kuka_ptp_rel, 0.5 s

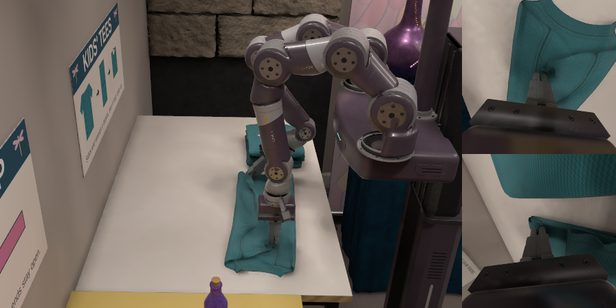R joints 7 76 28 115 -7 -84 -97, 372 -202 29, 70 3 -71, -71 -4 -70, 4. L joints -12 46 46 101 0 -13 -74, 303 137 29, 0 0 -100, 100 6 0, 2. Torso joints 831. Base. Camera 356 1358 967, 5 -87 -49, -100 -6 2

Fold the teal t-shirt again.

R: PTP_REL {A1 0.39, A2 0.08, A3 0.12, A4 0.02, A5 -0.28, A6 -0.06, A7 -0.25}
R: GRIP(18.9)
L: PTP_REL {A1 -0.41, A2 0.19, A3 -0.17, A4 -0.18, A5 1.75, A6 0.52, A7 -1.31}
L: GRIP(12.3)
